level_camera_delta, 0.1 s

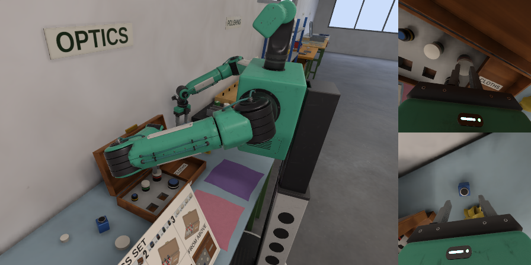R -69 700 1384, -1 100 0, 62 1 78, 68. L -168 739 949, 1 100 0, 18 0 98, 23. Base. Camera 829, 3 48 88, 100 -6 0

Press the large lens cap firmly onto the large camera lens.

R501500500500500500500 L501499499500500501534 B500500500
